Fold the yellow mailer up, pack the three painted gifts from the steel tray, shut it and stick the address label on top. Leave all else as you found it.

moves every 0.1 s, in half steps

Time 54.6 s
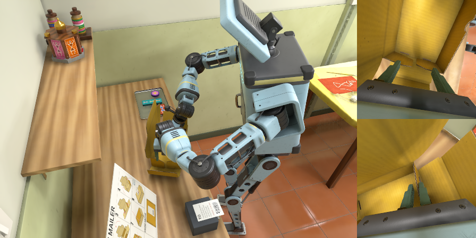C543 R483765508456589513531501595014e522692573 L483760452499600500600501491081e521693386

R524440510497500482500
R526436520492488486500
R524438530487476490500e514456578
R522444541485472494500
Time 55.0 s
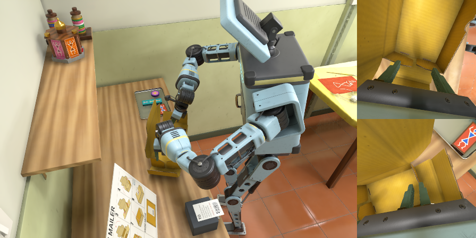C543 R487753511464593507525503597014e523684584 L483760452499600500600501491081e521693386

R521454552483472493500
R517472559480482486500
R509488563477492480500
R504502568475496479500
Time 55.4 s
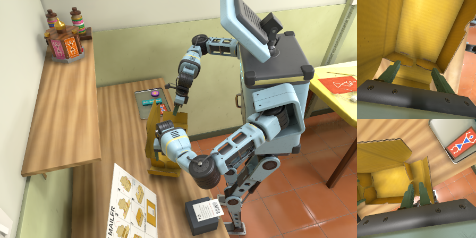C543 R492744524474595486510517598014e533679604 L483760452499600500600501491081e521693386

R502510571475498479500
R501514573475498479500e558498560
R501512566477496480500
R498508538487498487500
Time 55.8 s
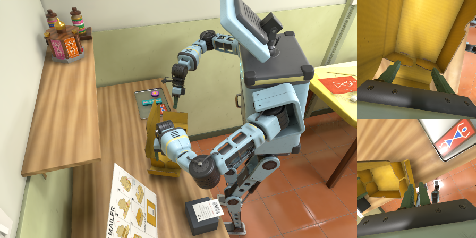C543 R493746540489594468511533594014e545679617 L483760452499600500600501491081e521693386

hold
R498502499
hold
R498508499497500501508
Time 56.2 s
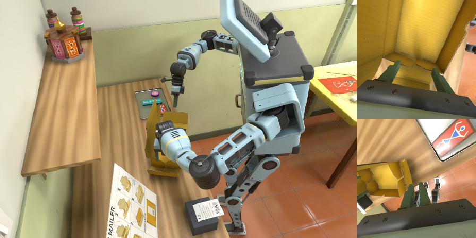C543 R492746541491594467512534593014e546679618 L483760452499600500600501491081e521693386

R498532499481500500500
R499556497466500499510
R498566499458500501500
R496560491457502502519
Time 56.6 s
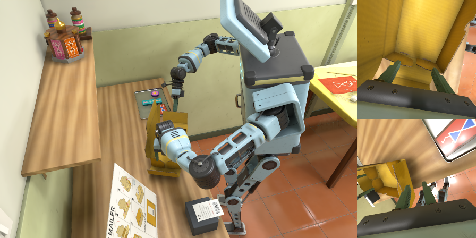C543 R493756541491585447512553584030e552687620 L483760452499600500600501491081e521693386

R492542463455502506500
R488522435454500508512
R485500431462500505500
R488488437475500504500e491530476
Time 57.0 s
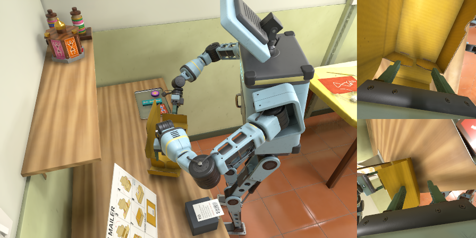C543 R491761530488563423510577562056e555700617 L483760452499600500600501491081e521693386

R489486436486500504500e479514476
R489490433493500500500e471510471
R488496430
R489502436503500499503
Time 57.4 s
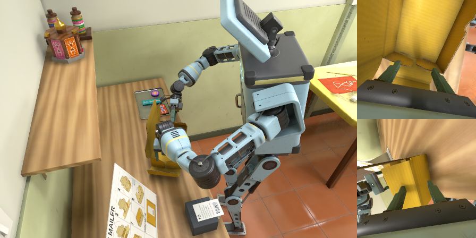C543 R489758516487557419509582556056e550703611 L483760452499600500600501491081e521693386

R493504449513500498500
R495504465525500496500
R495506476538500495500
R496510486542500492500
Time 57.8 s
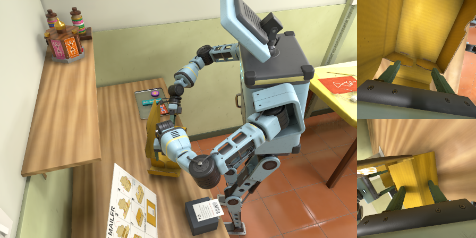C543 R488759508488567427510574567059e539696604 L483760452499600500600501491081e521693386

R497508494528500496500
hold
hold
R499504502503500499497
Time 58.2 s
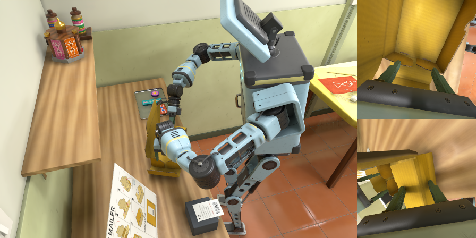C543 R487760507490579439512562578059e535692601 L483760452499600500600501491081e521693386

R499508502514500499497e482480487
R497510501526500499496
R497512501532500498500
R498514503533502499494
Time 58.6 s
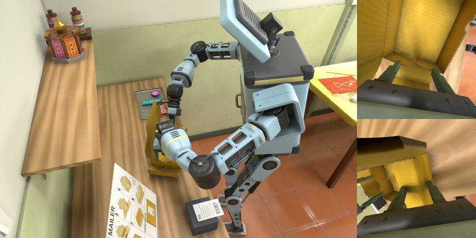C543 R487761507490586450512551585054e530687596 L483760452499600500600501491081e521693386

R495514504535502504500
R491514504534502509494
R490516506533502510500
R487516506532504512493
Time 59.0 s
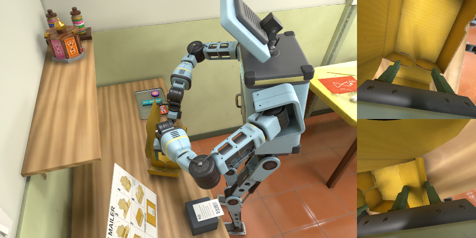C543 R486764508484596476512526596043e524683587 L483760452499600500600501491081e521693386

R486516508530506516500e480486456
R484514507528506519492e482488457
R485516510529506522493e484496456
R485516510526506522493
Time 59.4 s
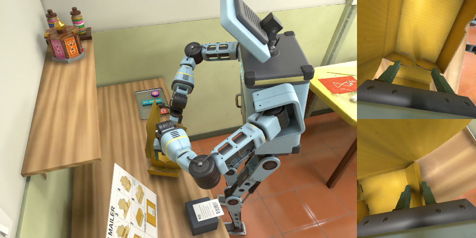C543 R484766509470595498514507599029e520681578 L483760452499600500600501491081e521693386

R487518511518504525500
R491522516512502528484
R493530517507500527500
R496536511503500523494
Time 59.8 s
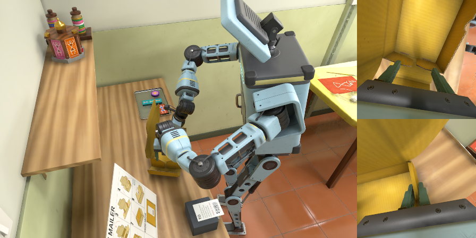C543 R483768511454588507515500599013e520683575 L483760453499600500600501492081e521693387

R498542511502500513500e506528494
R499544509e504522493
R499540509
R501540510
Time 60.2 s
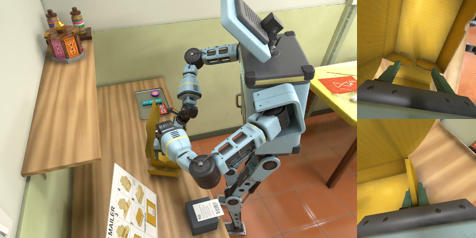C543 R482773512446584507514500599010e520686573 L483760453499600500600501492081e521693387

R501544510
R499546509
R498544511502502501500
R497544510
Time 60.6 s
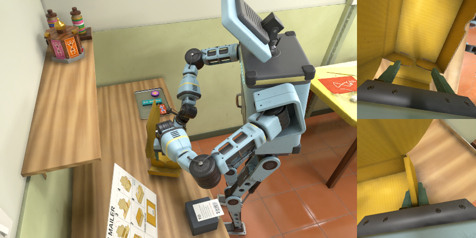C543 R483774512448585507514501599010e521687573 L483760452499600500600501492080e521693387

hold
R497542510
hold
hold
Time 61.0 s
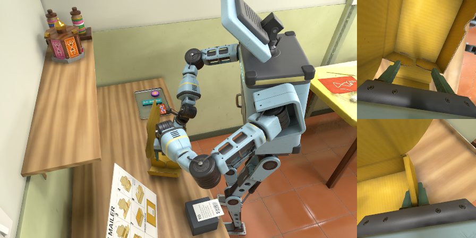C543 R483774512449586507515501599010e521687574 L483760452500600500600500492080e521693387

R497534510 L504500493
R497528510503502506504 L503478490499498497460
R496524511 L501460487502478497460
R495522509 L498452487508456495460
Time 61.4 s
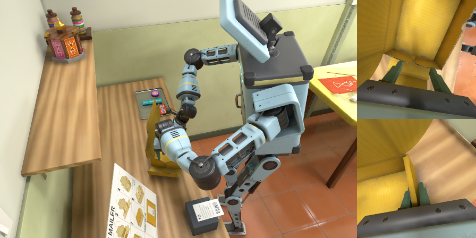C543 R483774512450586507515500599014e520687574 L484756451501600501600499498063e521692384

R495522509 L499460483509444493471
L499466478508442491500
L499474474508444491500e520484470
L496482467508444491489
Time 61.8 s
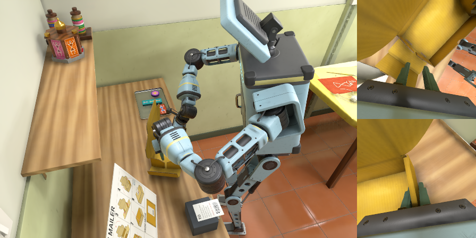C543 R483774512448585508515500599014e521687574 L484747446504600508592493539034e525689378

R498524508500500504503 L493490461511444490500
L490502454512444488496
R498526508501500503494 L487508448512444488500
L485512442513446487495
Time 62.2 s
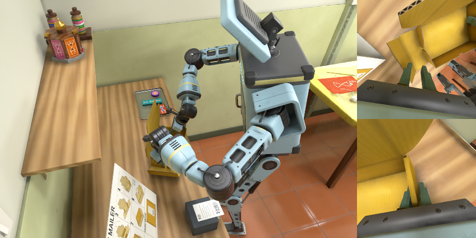C543 R483774512448585507515501599011e521687574 L483746436506598519566482573024e532688371

L484514440514444488500
L483516439513444489496
L483516439512444488500
L482514443512448488500
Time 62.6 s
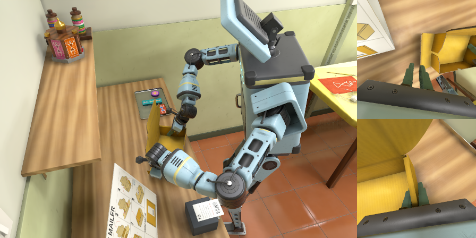C543 R483774512448585507515501599011e521687574 L480748424504595530534471589015e541687364

L488510465507468492500
hold
L497502501500500500500
hold
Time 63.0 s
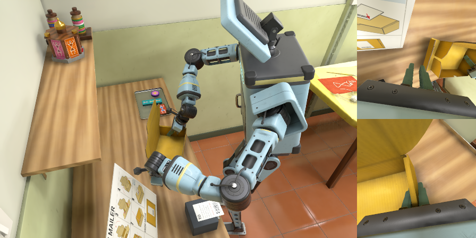C543 R483774512449585507515501599011e521687574 L478749418502594534515466593015e543687362

L501508503503500499507
L509530505516498496500
L516554505533498492508e517518494
L521566503539498488500
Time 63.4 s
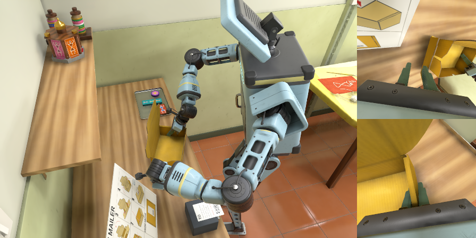C543 R483774512449585507515501599011e521687574 L481755419504589546513454588030e545689361

L521562508541496489513
L514548531539498493500
L507530551535500495506
L506502557528500496500
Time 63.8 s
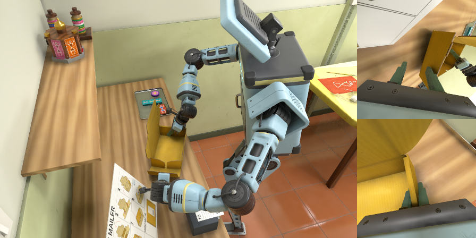C543 R483774512449586507515501599011e521687574 L484765425509572569509430571049e547697364

L504478551518500497507
L505472554517500499500
L506478557520500498500
L506484564515500497500
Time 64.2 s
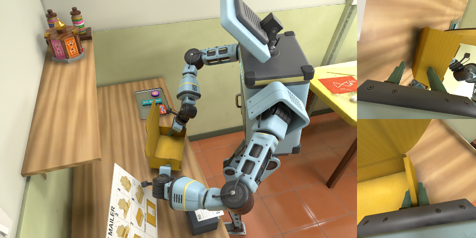C543 R483774512449586507515501599011e521687574 L486760436509560579507420560056e547700365

L506488569508500498500e487508513
L506496569e485506514
L505502566498500499503
L506506552488500500500
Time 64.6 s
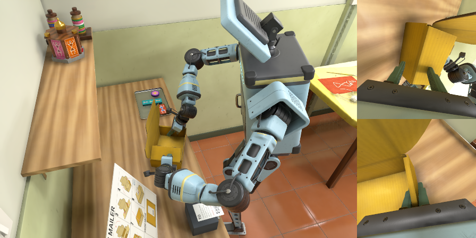C543 R483774512449586507515501599011e521687574 L487759451510558581507418557059e544702368

L504502537476500502500
L502506524463500504500
L500510516458500505500
L498508508470500503500
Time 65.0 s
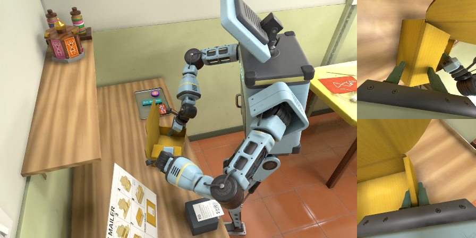C543 R483774512449586507515501599011e521687574 L488759456508576565509435575059e538698370

hold
hold
hold
L492508502486500504497
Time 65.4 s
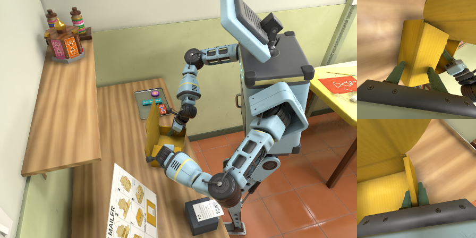C543 R483774512449586507515501599011e521687574 L488760457507579561509438578060e537698371

L486512504473500507495
L484512504469500509500
L483512501469500509494
L481514500470498512500
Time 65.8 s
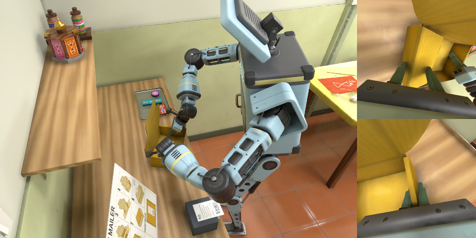C543 R483774512449586507515501599011e521687574 L486762457502590543513457589049e532696375

L477514500469498517493e472492523
L477516500470498519494e474494524
L474516501473496521494e479498525
L476516497475494522500
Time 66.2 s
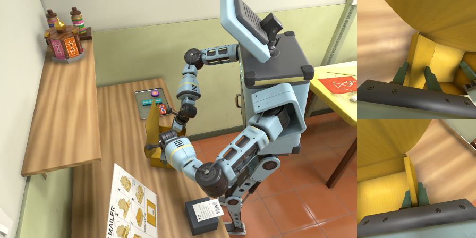C543 R483774512449586507515501599011e521687574 L481764457488597523515479597037e526695380

L476516497478494526492
R498524508501500505500 L477516496478494529500
L477516496481494528490
L480518491489496531492
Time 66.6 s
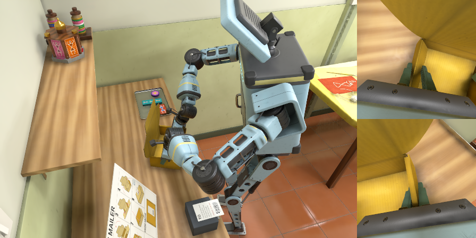C543 R482774512449585507516501599011e521687574 L477767456469595506513498599022e524697384

L484524491498498531490
L489532487502498529490
L492536482503498523488
L496542486502498513500
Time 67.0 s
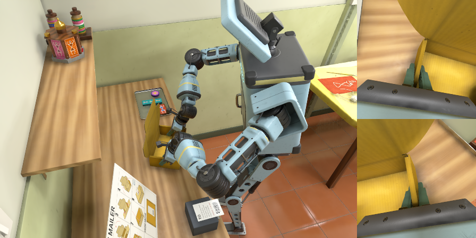C543 R482774512449585508516500599011e521687574 L476769455450587507513499599012e529701381

L498550487
L497546489497498498500
L497538489
L497542489
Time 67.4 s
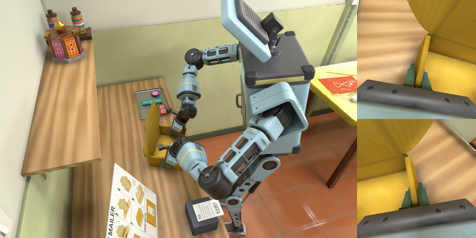C543 R482774512449585508516501599011e521687574 L476773455447584508513499599011e530704382

L497544489497498498497
L497542489498498499507
hold
hold
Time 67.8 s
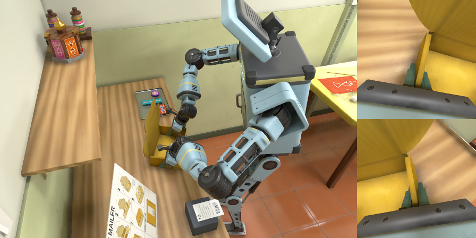C543 R482774512449585508516501599011e521687574 L476774455449586508513499599010e530704382

hold
hold
R497510505501498505511 L494520490498498503512e503504499
R501494505 L497498489e501494494
R520462502e497474512 L514464488e509484477
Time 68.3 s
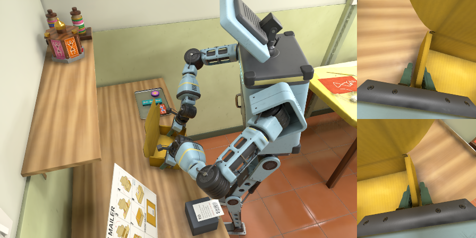C543 R483774512449586508516500599019e520687574 L476774455450587507513500599022e529703382

R539430497e495458516 L535432488e515474467
R542426492e497458512 L541426494e513472470
R534444497e499468509 L535444495e509476480
R524458510 L525458494
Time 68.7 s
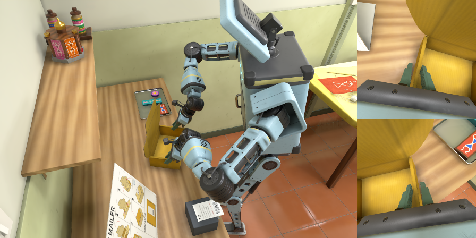C543 R490759512446584508515501599022e519678577 L483760453447585507513500599022e531697376

R522466522499504495533 L519462488498504499533
R525476540492522479500 L517470482497522494500
R526486557485540463500 L516478477495542488500
R524494574480548456500e535490579 L512484472494554487500
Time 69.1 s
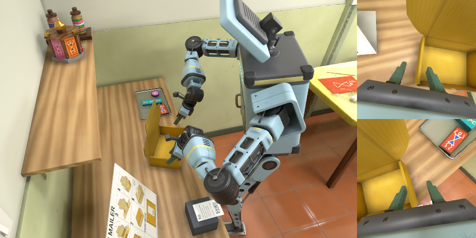C543 R494752518456589509526503597052e522674587 L487752450451586511523501597052e535690369

R520502584478550455500e542492585 L511490469492556486500
R510502585478550455500 L510490467493556484500
R500506579480548456534 L510492467493554484500
R481506572486542473500 L508490467494548487500
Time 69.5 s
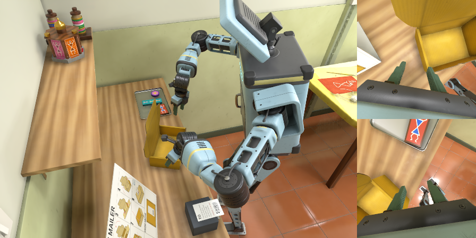C543 R497752538495600503564501577057e532674604 L489749442470592525564501576055e540681362

R464510569494536490500 L507492469494544490500
R445512565501532498500 L508492470494542490500
R436514562503532499500 L508492470494542490500
R433516558500532500500e496502495 L507494472494542490500
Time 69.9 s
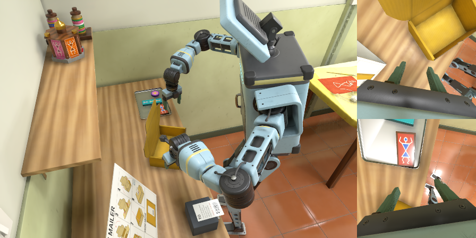C543 R486754553500600501582500558089e535675608 L491746435485595528585498552055e543677359

R430516559500532500500 L507492472494542490500
R430514559502532501500 L508492470494542490500
R438514554502530501500 L507492472494538490500
R462508533500520500500 L503496483497524494500
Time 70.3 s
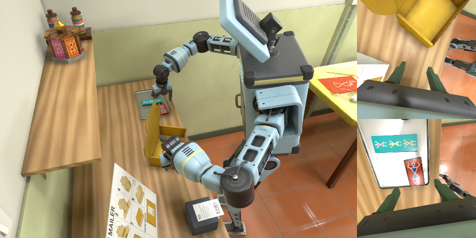C543 R472756565500600501593500537089e533677605 L492744429501596526597492525055e543675359

L501500494
R500502500 Le497494501
hold
hold
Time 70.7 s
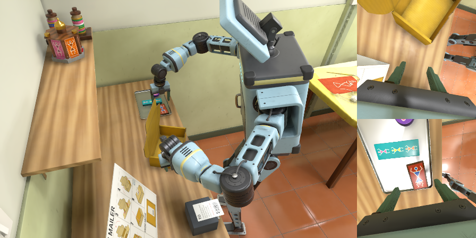C543 R470757567500600501594500533089e533677605 L493744428503597526597491521055e542674359

R501524503500500500497
R502548504
R502558504500500500497
R501552503
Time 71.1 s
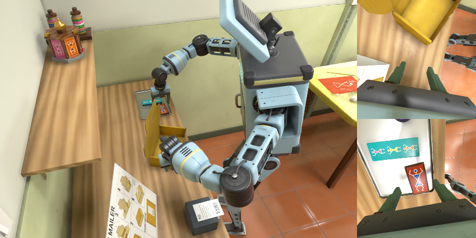C543 R470765567500600501594500533083e533682604 L493744428503597526597491521055e542674359

R501542503500502500497e497516489
R502536501
R500530500
R503530499
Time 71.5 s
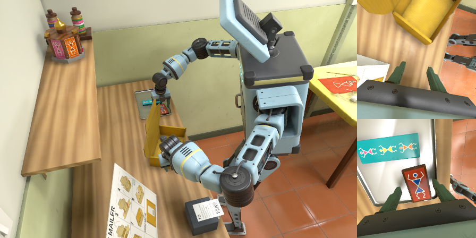C543 R471773567500600501595500533080e532685601 L492744428503597526597491521055e542674359

R500518500
hold
R500500500500500500497
hold
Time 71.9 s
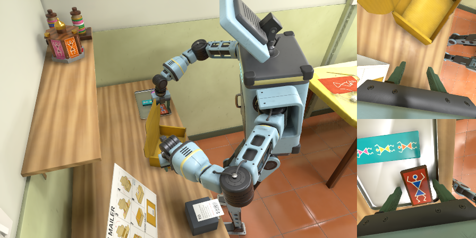C543 R471775567500600501595500533079e532686601 L492744428503597526597491521055e542674359

hold
R500502500500500500497
hold
R500502500500500500497
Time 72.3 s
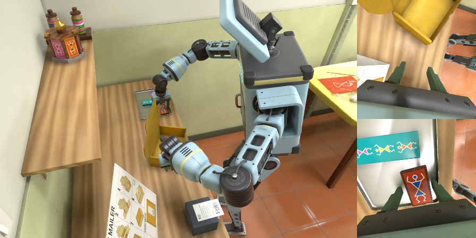C543 R471775568500600501595500533074e532687601 L492744428503597526597491521055e542674359

hold
R500500500500500500497
hold
R500500500500500500497
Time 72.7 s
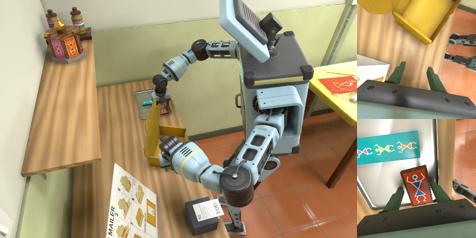C543 R471775568500600501595500533068e532687601 L493744428503597526597491521055e542674359

hold
R500500500500500500497
hold
R500500500500500500497
